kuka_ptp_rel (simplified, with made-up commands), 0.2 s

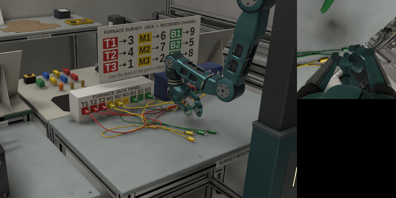R joints -13 4 102 -2 -110 153, 309 4 57, -54 -44 -72, -56 -45 69, 22, tips 0 30 107, 12 7 152, -13 7 153. Torso joints 783. Base. Camera -776 1017 730, 76 -53 -39, -56 -82 3

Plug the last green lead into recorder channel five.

PTP_REL {A1 0.28, A2 -0.35, A3 -0.61, A4 0.02, A5 0.98, A6 -0.24}
GRIP(22.0)
SET_thumb({thumb_x 0.0, thumb_y -1.1, thumb_z -1.9})
